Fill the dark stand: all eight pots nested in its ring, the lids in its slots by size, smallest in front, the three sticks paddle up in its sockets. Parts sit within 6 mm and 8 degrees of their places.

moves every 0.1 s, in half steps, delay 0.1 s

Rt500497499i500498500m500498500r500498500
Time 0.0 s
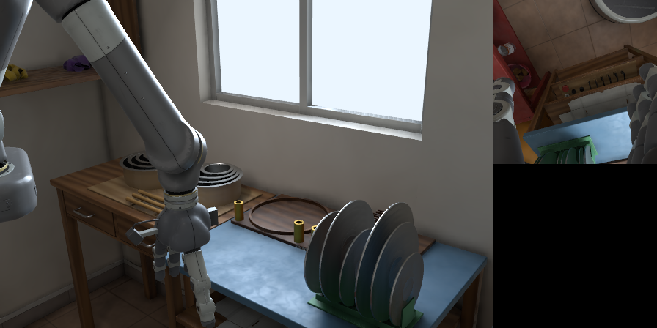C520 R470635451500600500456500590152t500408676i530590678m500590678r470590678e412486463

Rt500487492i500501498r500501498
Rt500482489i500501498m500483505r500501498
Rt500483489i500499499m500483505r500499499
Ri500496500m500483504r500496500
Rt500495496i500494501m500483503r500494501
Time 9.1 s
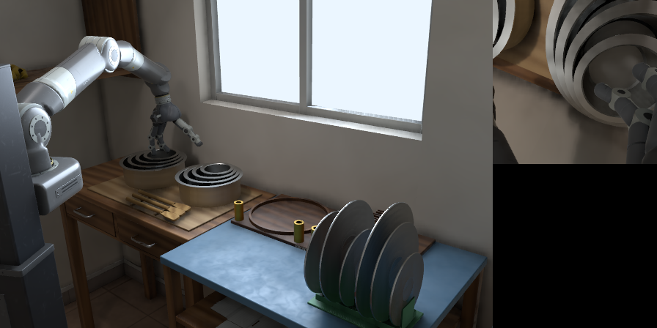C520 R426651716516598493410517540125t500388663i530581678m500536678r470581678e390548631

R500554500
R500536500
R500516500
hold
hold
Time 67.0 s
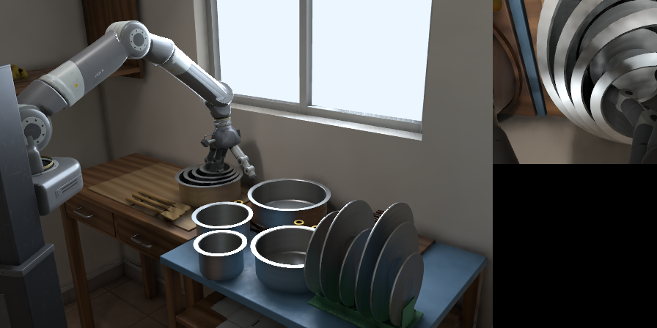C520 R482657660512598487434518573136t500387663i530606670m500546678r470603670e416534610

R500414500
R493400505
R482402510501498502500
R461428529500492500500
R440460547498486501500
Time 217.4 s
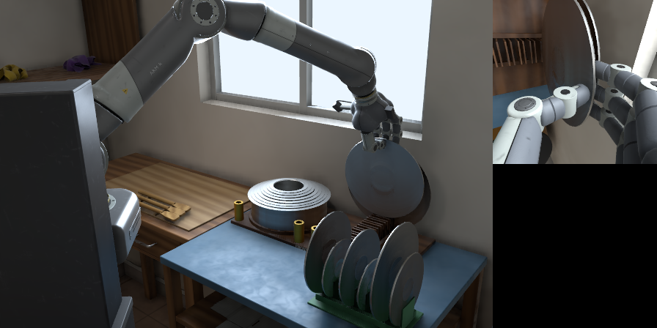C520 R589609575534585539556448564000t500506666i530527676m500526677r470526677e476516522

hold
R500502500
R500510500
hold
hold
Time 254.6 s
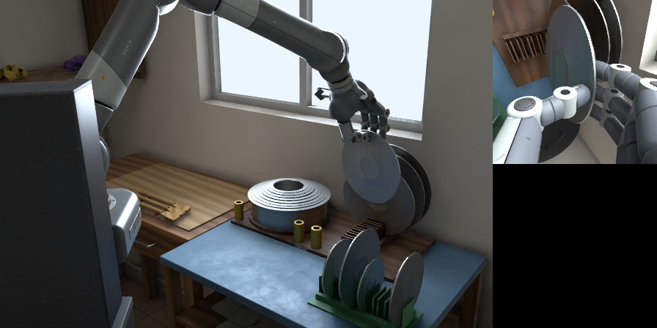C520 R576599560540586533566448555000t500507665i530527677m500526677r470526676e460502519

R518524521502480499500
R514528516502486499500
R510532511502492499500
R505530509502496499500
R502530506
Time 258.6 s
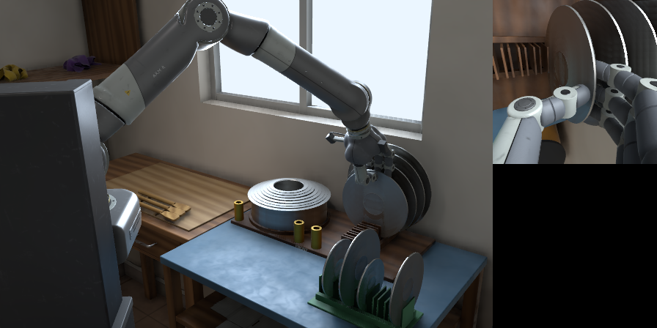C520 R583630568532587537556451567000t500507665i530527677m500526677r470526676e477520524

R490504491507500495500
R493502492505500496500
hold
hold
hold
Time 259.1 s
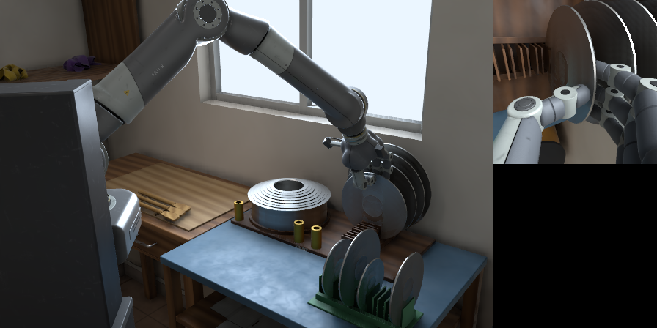C520 R581631566534585540555448565000t500507665i530527677m500526677r470526676e477517521

R499500498
Rt500489507i500499500m500499500r500499500
Rt500488507i500499500m500499500r500499500
Rt500488507i500499500m500499500r500499500
Rt500488506
Rt500490504i500501500m500501500r500501500
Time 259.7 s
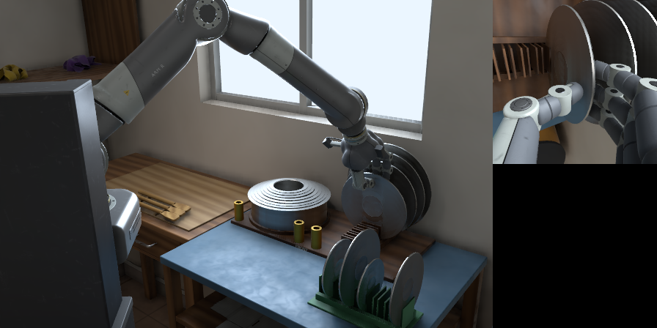C520 R581631566534585540555448565007t500496672i530526677m500526677r470525676e477517521

Rt500492502
Rt500493501
Rt500493501
Rt500493501
hold
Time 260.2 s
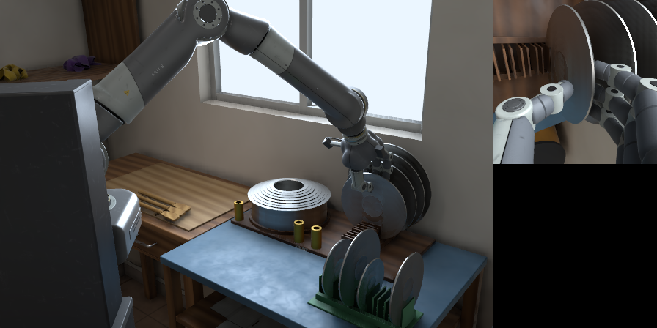C520 R581631566534585540555448565019t500484676i530527677m500527677r470526677e477517521

hold
Rt500498500
hold
R500498500
R500486500
R500470500
R500448500
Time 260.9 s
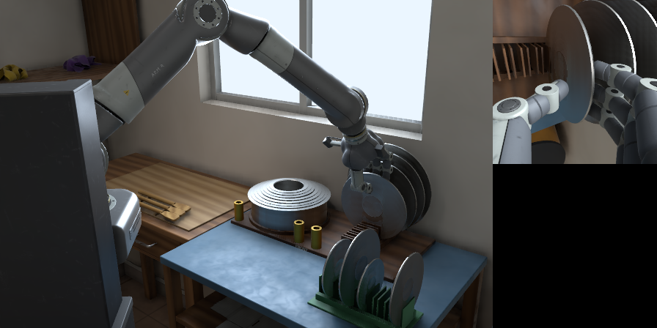C520 R581629566534585540555448565024t500479676i530527677m500527677r470526677e476516520

R497436499
R494436489
R493448479500502500500
R491468475500512500500
R490490478501524502500
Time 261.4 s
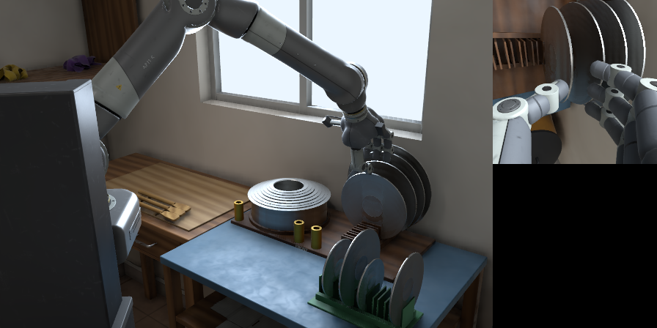C520 R580614563535585540556447564024t500479676i530527677m500527677r470526677e469509519

R484502472501532502500
R481508458498536501500
R478508450498538501500
R478510449499538503500
R478510449499538503500
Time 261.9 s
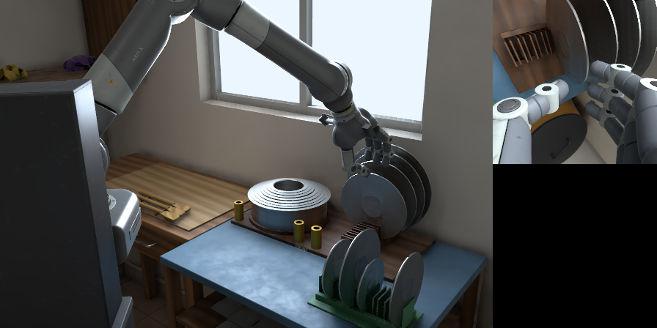C520 R575615552545585527574448543024t500479676i530527677m500527677r470526677e460504522

R478512449498538501500
R478512449498538501500
R478512449499538503500e468506541
R479512448499538503500e470512547
R480512450498538501500e472516548
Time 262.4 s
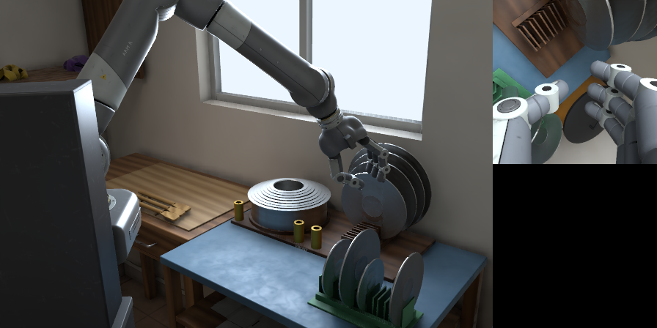C520 R570618538550586510585449513024t500479676i530527677m500527677r470526677e452504531

R480510450498538501500e472520548
R478510449499538503500e476528551
R478512449499538503500
R479512448498538501500
R479512448498538501500
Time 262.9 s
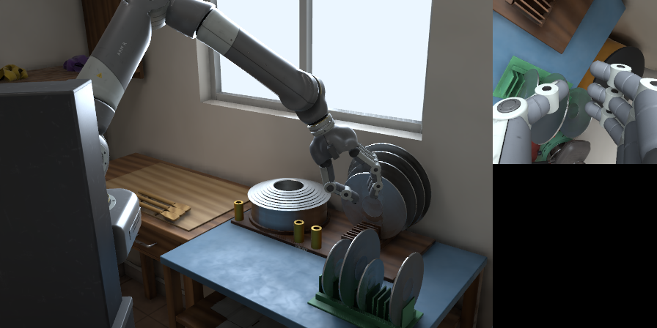C520 R564621523549587491585450482024t500479676i530527677m500527677r470526677e446511543

R479510448499538503500
R480510450499538503500
R482512449499538503500
R483512451498534501500
R484510455498532501500
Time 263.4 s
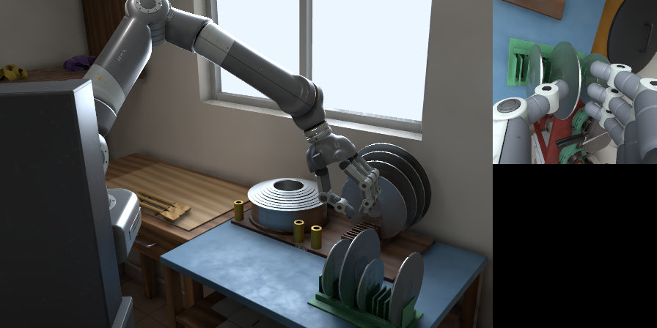C520 R558624507541587473572451451024t500479676i530527677m500527677r470526677e445522554

R486506467499524503500
R493504479499514503500
R496502489500508500500
hold
hold
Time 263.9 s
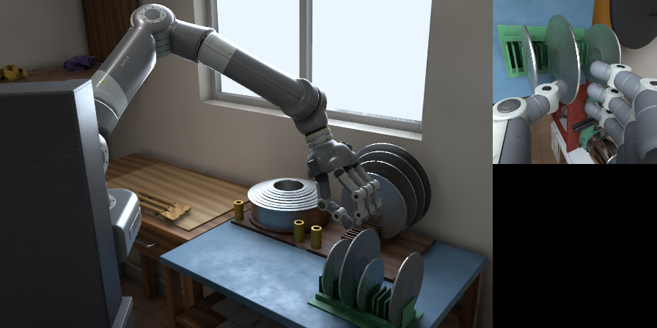C520 R556625502536588468565452442024t500479676i530527677m500527677r470526677e445526556

hold
Rt500508499i500506501m500507502r500507502
Rt500513494i500507501
Rt500513494i500507501m500507501r500507501
Rt500513493i500506500m500505500r500506500
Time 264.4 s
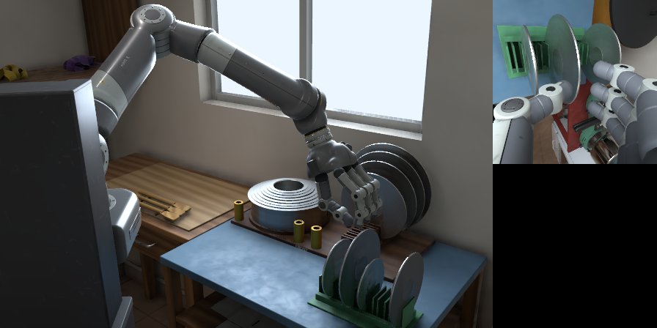C520 R556625502536588468566452442020t500489672i530533678m500533678r470533678e445526557

Rt500511495i500506500m500505500r500505500
Rt500510496i500506500m500505500r500506500
Rt500509496i500506500m500505500r500506500
Rt500508496i500506500m500505500r500506500
Rt500507497m500505500r500505500
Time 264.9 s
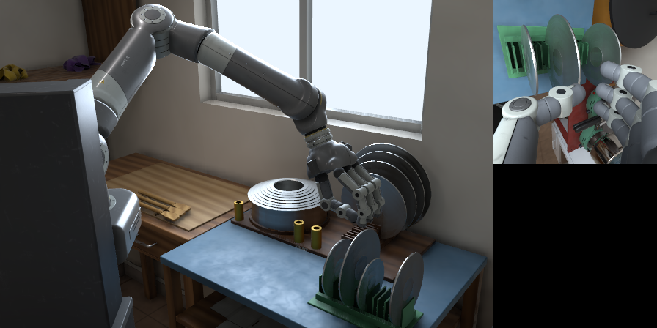C520 R556625502536588468566452442013t500503666i530542678m500540678r470541678e445526557

Rm500504500
hold
hold
R500510500m500501500
R502522499
R502532499
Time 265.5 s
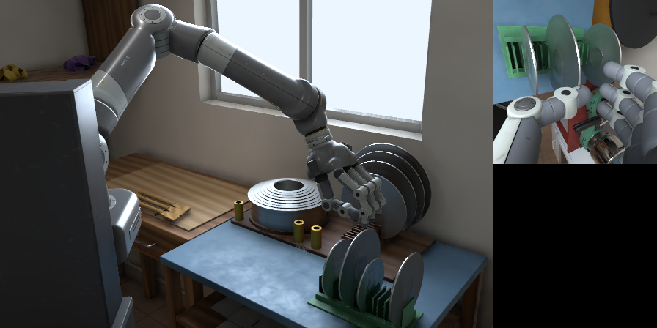C520 R556627502536588468566452442012t500508664i530544678m500544678r470544678e446527557

R500538500
R500538500
R503530497
R506522494
R506514494
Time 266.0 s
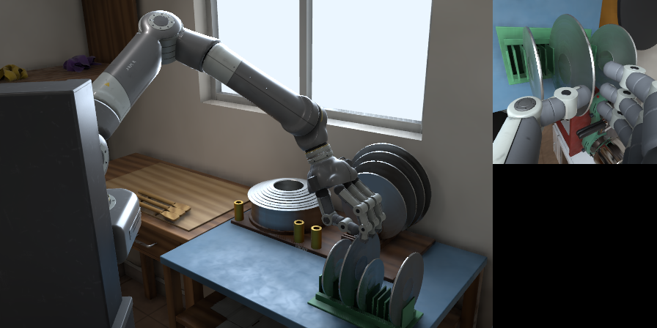C520 R556636501536588468566452442013t500508664i530544678m500544678r470544678e450531557

R503508497
hold
hold
hold
Ri500496501m500496501r500496501
Ri500492499m500492499r500492499
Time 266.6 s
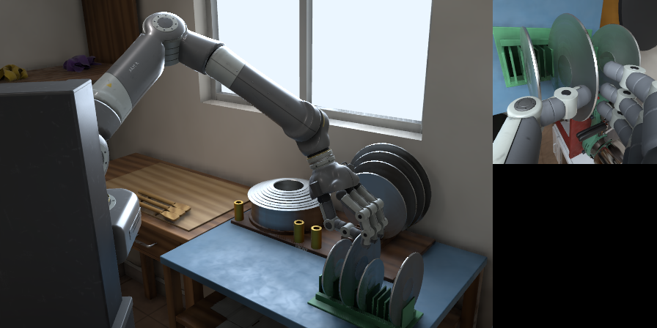C520 R557637501536588468566452442012t500508664i530543678m500544678r470543678e451531557

hold
Ri500492499m500492499r500492499
Ri500493499m500493499r500493499
Ri500494499m500493499r500494499
Ri500494499m500493499r500494499
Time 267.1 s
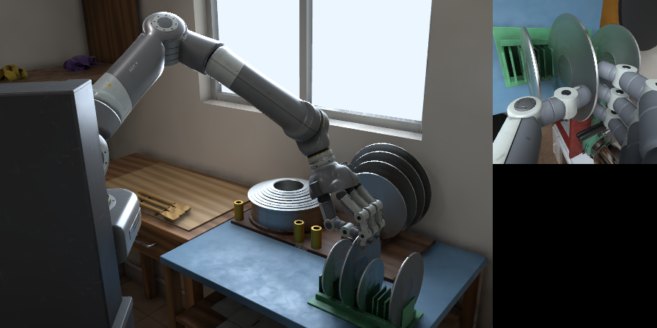C520 R557637501536588468566452442000t500508664i530532677m500532677r470532677e451531557

Ri500494499m500494499r500494499
Rm500494499
Rt500500499i500495500m500494499r500495500
hold
Rt500501498
Rt500502498
R500500500t500503499i500497499r500497499
R500498500
R500494500
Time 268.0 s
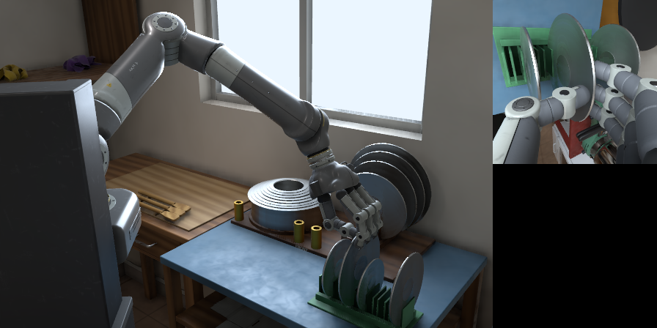C520 R557637501536588468566452442000t500507664i530527677m500526676r470526677e451531557

R500488500
R498474501e489496504
R497460503
R497446503498498501500
R499434504
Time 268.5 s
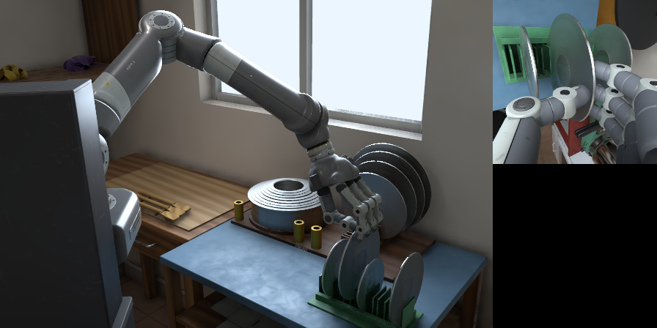C520 R557631501536588468566452442000t500507664i530527677m500527677r470526677e447528557

R502428506500496500500
R504430511500492500500
R506438517500486500500
R507450525500480500500
R509466533500476500500
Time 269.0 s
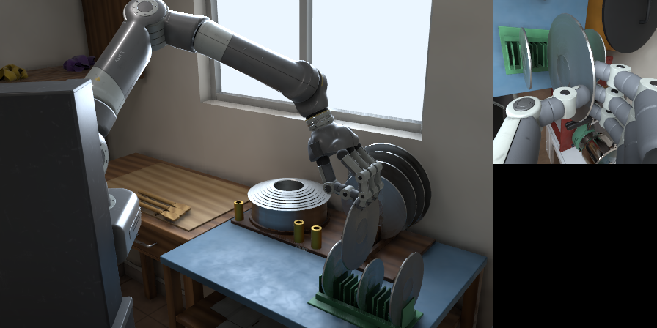C520 R558613505539587471571452448000t500507664i530527677m500527677r470526677e441518552

R511478538499470498500
R513488544499466498500
R514492546501464497500
R515494548501462497500
R515494548500462500500
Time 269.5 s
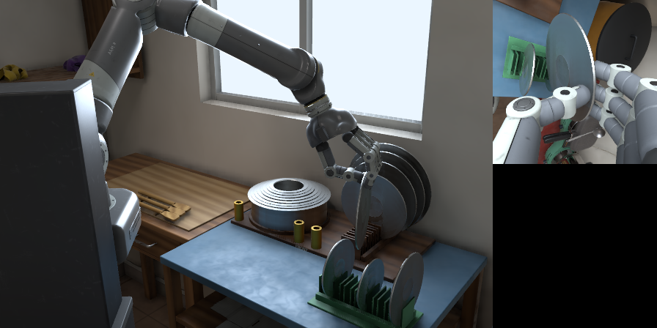C520 R562608518548587486583450475000t500507664i530527677m500527677r470527677e440508543

R515494548500462500500
R515494548501462497500
R515494548501462497500
R515494548501462497500
R517494549502462499500e522484460
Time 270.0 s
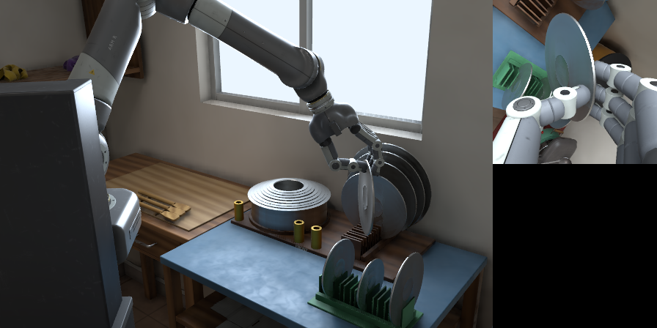C520 R566607531551586504586449507000t500507664i530527677m500527677r470527677e444501531

R517492547502462499500
R515494548502462499500
R515494548501462497500
R517494547501462497500
R517494547502462499500
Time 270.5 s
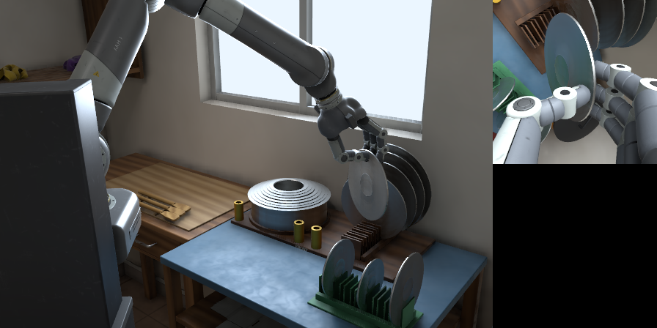C520 R570605544547586520579448534000t500507664i530527677m500527677r470527677e451499522

R515496543502464499500
R514500540502466499500
R513504536502468499500
R511510532502472499500
R510516528502478499500
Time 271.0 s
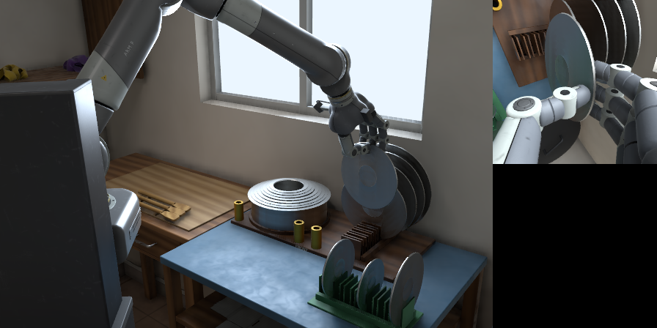C520 R574605555539585535563448557000t500507664i530527677m500527677r470527677e461502518

R506524523502484499500
R504528518501490497500
R503530509
R502528506500498500500
R501526502
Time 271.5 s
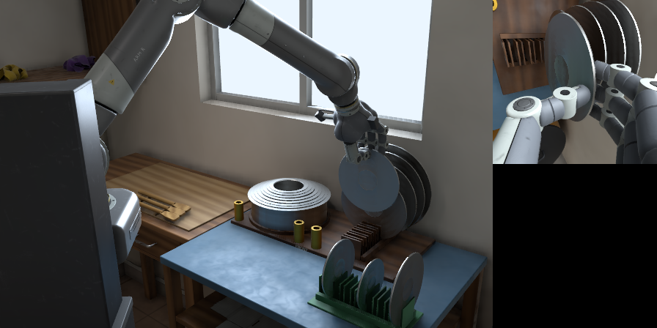C520 R576613561535585539556447564000t500507664i530527677m500527677r470527677e466506519

R500526500
R498524501
R500520500
R499518498
R499514498
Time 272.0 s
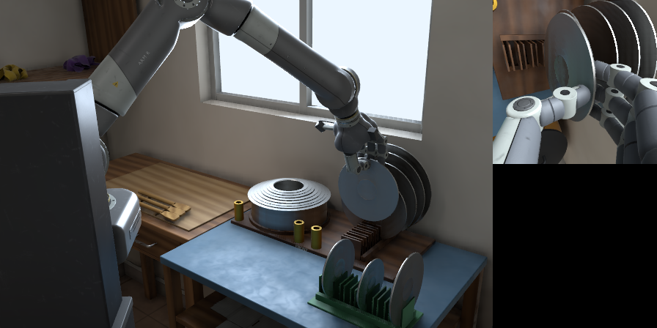C520 R576619561535585539556447564000t500507664i530527677m500527677r470527677e469508519

R500508500
R500504500
hold
hold
hold
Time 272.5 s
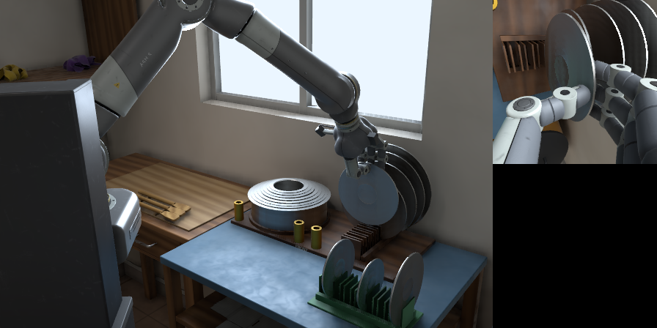C520 R576621561535585539556447564000t500507664i530527677m500527677r470527677e469509519

R498500501502500499500
hold
R500502500503500497500
R500502500503500497500
R499504498505500496500
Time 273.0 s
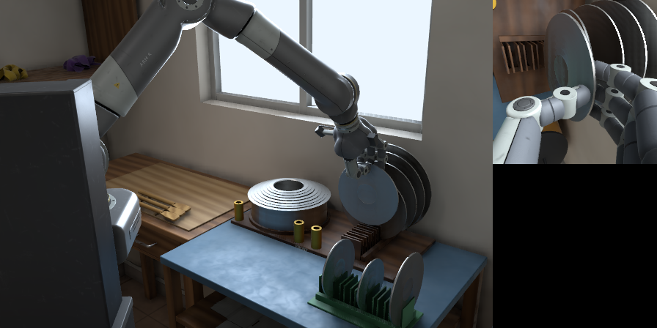C520 R576622561536584541555445563000t500507664i530527677m500527677r470527677e470508518

R499504498505500496500
hold
R501500502502500499500
hold
hold
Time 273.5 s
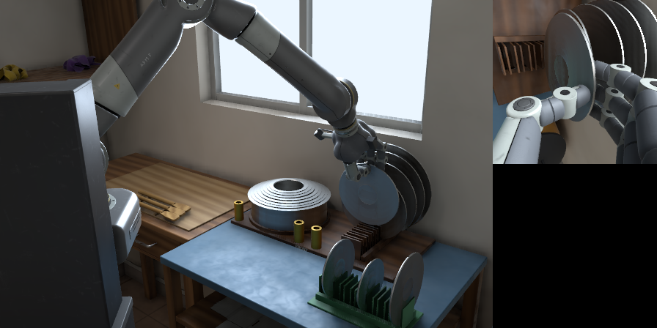C520 R576622561538582543554443561000t500507664i530527677m500527677r470527677e471508516

hold
hold
R500500500
R500502500
R500504500
R500504500
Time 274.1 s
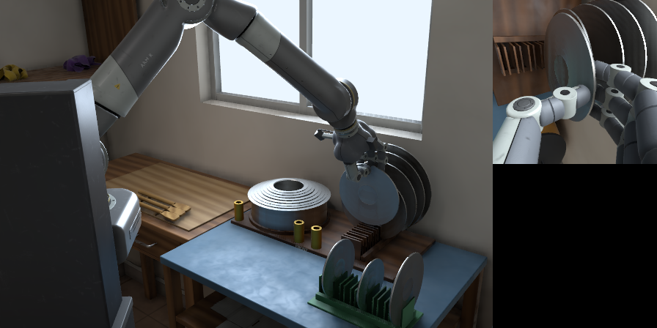C520 R576623561538582543554443561000t500507664i530527677m500527677r470527677e471508516

R501504502
R501504502
R500508500
R500510500
hold
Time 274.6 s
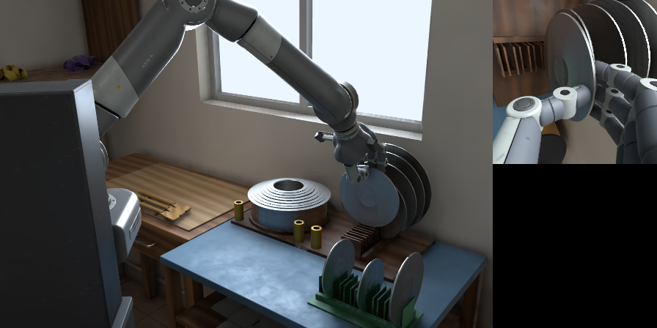C520 R576625561538582543555443561000t500507664i530527677m500527677r470527677e472509516

R500502500
hold
hold
R500510500
R500522500e508512506
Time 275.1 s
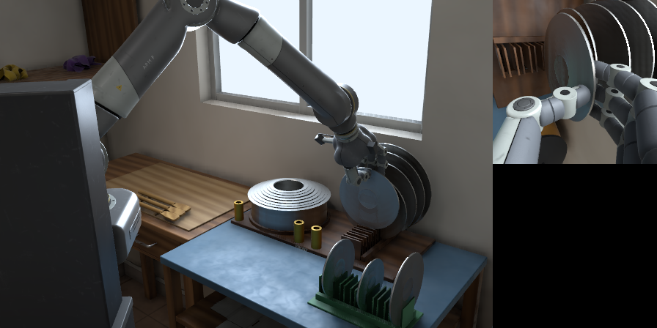C520 R576627561538582543554443561000t500507664i530527677m500527677r470527677e473510516

R503528501498500501500
R504528505497500503500
R505524509495500504500
R508522510495500504500
R506516506495500504500
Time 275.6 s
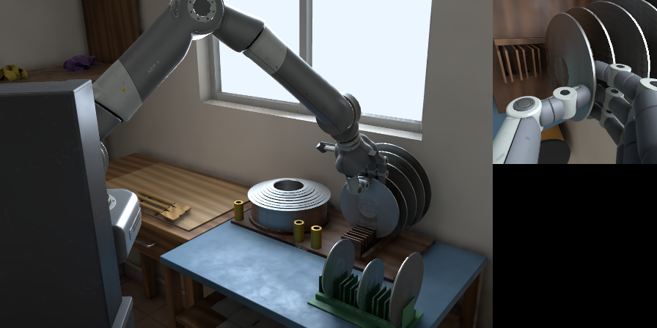C520 R578633563536584540556446563000t500507664i530527677m500527677r470527677e475515520

R503512503
R500506500
R496504495
R495504493
R494504496
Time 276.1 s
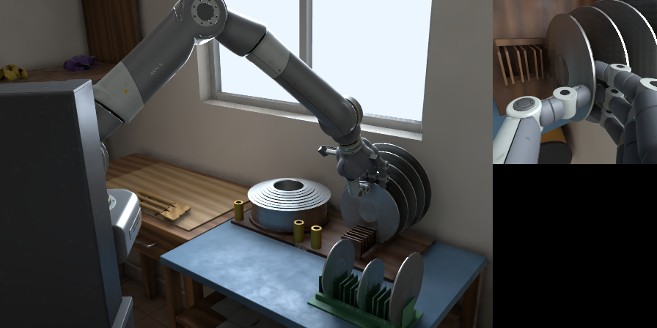C520 R577636562535585539556448564000t500507664i530527677m500527677r470527677e476517521

hold
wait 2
R500500500t500488507i500499500m500499500r500499500
Ri500499500m500499500r500499500
Rt500488507i500500499m500499500r500500499
Rt500488506i500501500m500501500r500501500
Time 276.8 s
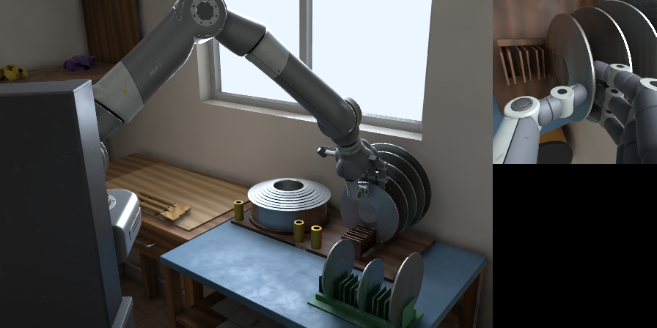C520 R577636562535585539556447564004t500498670i530526677m500526677r470526677e476517521

Rt500489504i500501500m500501500r500501500
R500500500t500490503
Rt500491502
Rt500491502
hold
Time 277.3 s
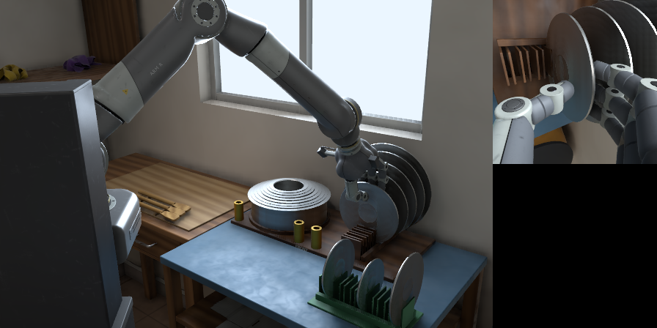C520 R577636562535585539556447564020t500483675i530527677m500527677r470527677e476517521

Rt500496501
hold
hold
R500486500
R500468500
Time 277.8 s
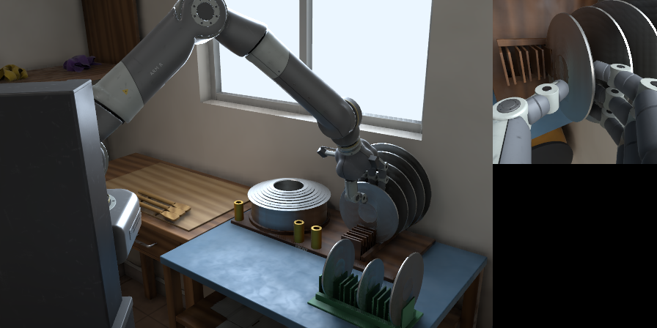C520 R577635562535585539556447564024t500480676i530527677m500527677r470527677e476516521

R498448501
R499436496498500501500
R502436487
R500448477
R500468475501510502500
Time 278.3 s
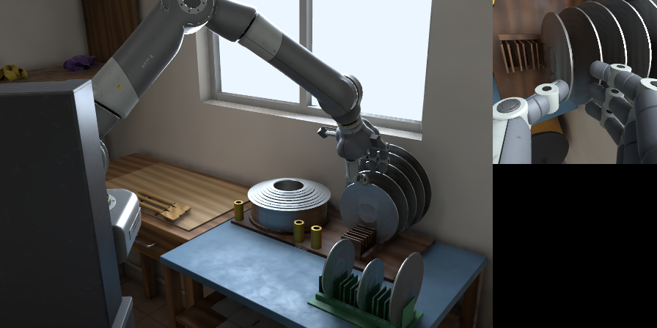C520 R577620560535585539556448564024t500480676i530527677m500527677r470527677e470510519

R500488475501522502500
R496502465500530500500
R496508448498536501500
R499508437499538503500
R499510437501538502500
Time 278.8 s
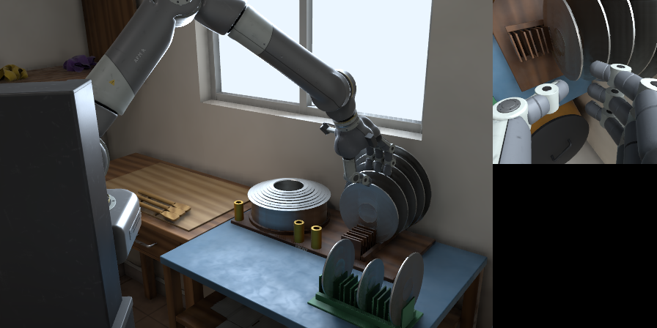C520 R577620547543586528573449545024t500480676i530527677m500527677r470527677e464507521

R499512437500538500500
R498512435498538501500e484504527
R498512435498536501500e486510533
R499512437498536501500e490512531
R499510437499538503500
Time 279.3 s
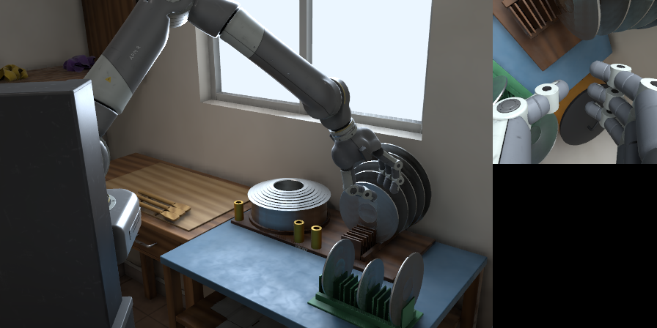C520 R577623529550586511584449517024t500480676i530527677m500527677r470527677e461508527

R499512437499538503500
R499512437498538501500
R501510436498538501500
R501510436500538500500
R499512437498538501500
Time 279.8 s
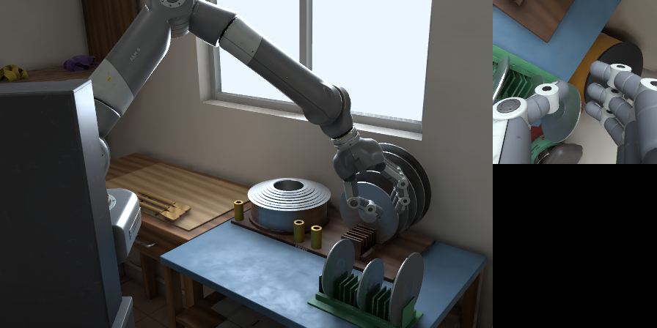C520 R577626511549587493586450485024t500480676i530527677m500527677r470527677e461514536

R498512435498538501500
R501510436498538501500
R502510434499538503500
R501512436499536503500
R499512439500534500500
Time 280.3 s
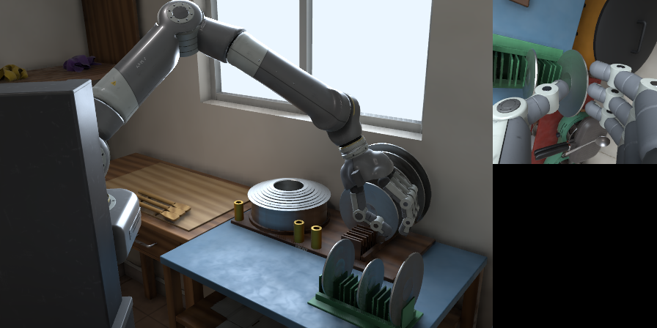C520 R577629493542588476576452456024t500480676i530527677m500527677r470527677e465527545

R501508444500532500500e522550520
R501506460498524501500e518542515
R500506477498514501500e511524507
R500502489500506500500
R499500496500502500500
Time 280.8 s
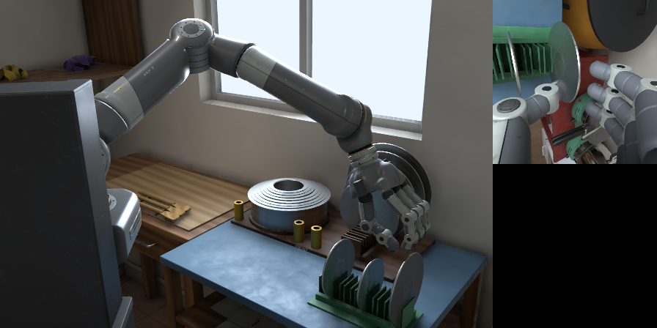C520 R577630483536588468566452443024t500480676i530527677m500527677r470527677e469535547

hold
hold
R499498498t500508499i500507501m500507501r500507501
Rt500513495i500508502m500508502r500508502
Rt500513494i500508501m500507501r500508501
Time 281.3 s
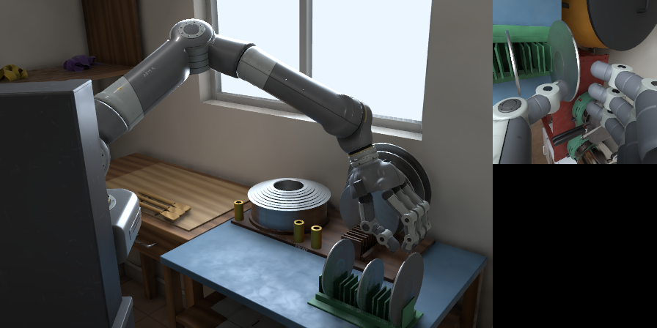C520 R577630483536588468566452442023t500485675i530532678m500532678r470532678e469535547

Rt500513494i500507501m500506501r500507501
Rt500511494i500506500m500506500r500506500
Rt500510495i500506500m500506500r500506500
Rt500509496i500506500m500505500r500506500
Rt500508497i500505500m500505500r500505500
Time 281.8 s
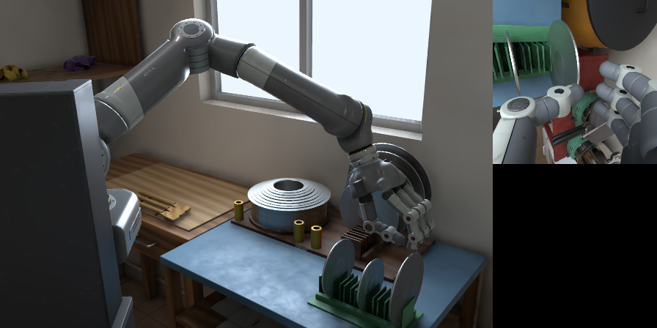C520 R577630483536588468566452442016t500501667i530541678m500540678r470541678e469535547

Rt500506497m500504500
Rt500504498
hold
hold
R501510502
R501522502500502500500
